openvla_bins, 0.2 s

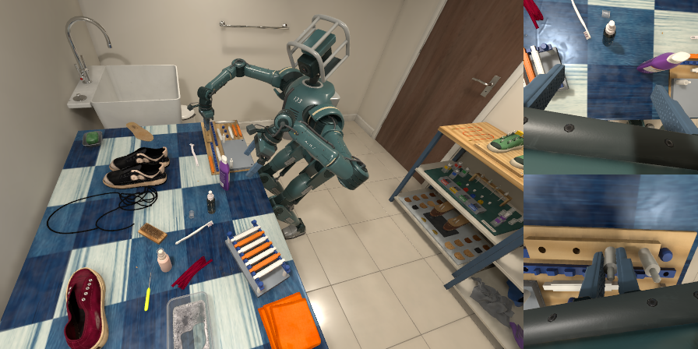R -325 -281 1415, -10 72 69, -52 -63 58, 15. L -48 -44 876, -58 62 52, -10 -69 71, 110. Base. Camera 1594, 10 -72 -69

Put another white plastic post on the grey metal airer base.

133 116 115 128 128 128 23 128 128 128 128 128 128 255 128 128 128
